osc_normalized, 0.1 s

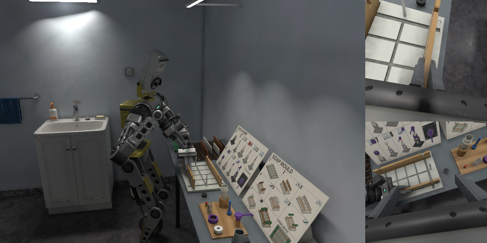R 342 -365 1079, 62 14 -77, 23 -97 0, 110. L 359 -246 867, 22 -62 -76, -94 -34 0, 9. Base. Camera 572 -1724 1620, -16 94 -29, 99 17 0

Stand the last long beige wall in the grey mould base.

[0.000, 0.000, 0.000, 0.000, 0.000, 0.000, -1.00, 0.000, -0.001, -0.008, 0.007, -0.003, 0.000, 0.99, 0.000, 0.000, 0.000]
